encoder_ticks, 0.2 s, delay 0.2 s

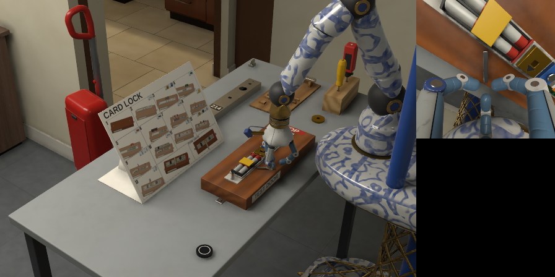R joints -47 19 -3 134 2 27 127, 288 227 66, 0 0 -100, 11 -99 0, 21, tips 0 -19 133, 16 9 133, -16 9 133. Torso joints 581. Base. Camera -428 1508 1151, 50 -66 -56, -79 -61 0
1508,2259,2017,3578,2066,2355,3498,21,0,-19,133,16,9,133,-16,9,133,581,0,0,2048

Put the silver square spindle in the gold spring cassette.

1512,2295,2020,3580,2069,2319,3489,10,0,-14,130,10,6,129,-10,6,129,581,0,0,2048
